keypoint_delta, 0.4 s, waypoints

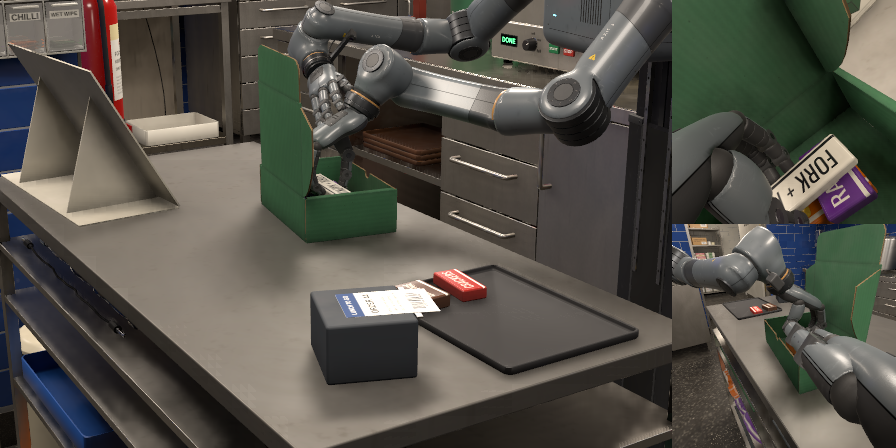R 34 447 2109, 58 76 -28, -30 -12 -95, 28, tips 58 103 74, 33 142 97, 6 153 101, -21 141 102. L -21 504 1830, 1 100 -1, 93 -1 36, 36, tips 17 -18 123, 26 -71 125, 6 -69 124, -14 -68 121. Base. Camera 1404, 0 30 95, 100 1 0

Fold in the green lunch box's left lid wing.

R500500500498499495501500504t500500500i500500500m500500500r499502497 L500500500513499505486499495t500505500i501491500m500490500r499488500 B500500500
